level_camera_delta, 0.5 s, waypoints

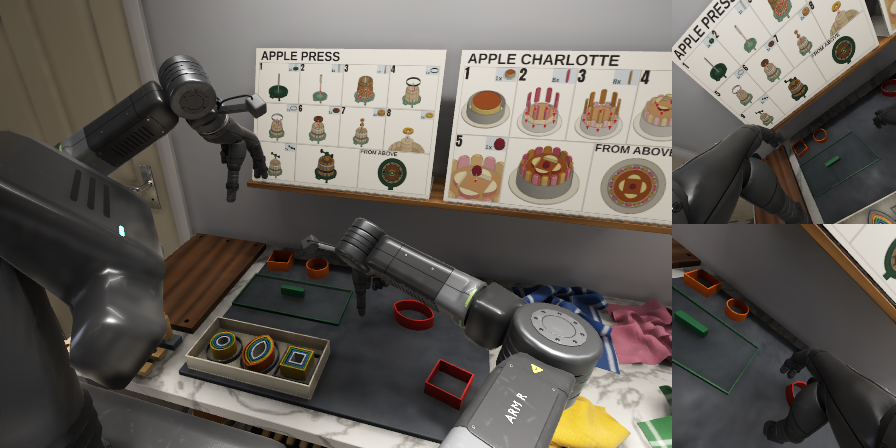R 55 545 674, 1 100 1, 31 -2 95, 70, tips 15 4 124, 24 89 125, 7 90 125, -10 41 66, -21 40 59. L -177 299 716, 0 100 0, -30 0 -95, 96, tips 15 12 123, 23 -106 124, 6 -106 125, -10 -40 66, -21 -39 60. Base. Camera 1505, -1 48 88, 100 2 0

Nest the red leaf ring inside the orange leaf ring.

R605522523499522501500t500500500i500500500m500500500r500500499l500500499 L500500500500500500500t500500500i500500500r500500500l500500500 B500500500
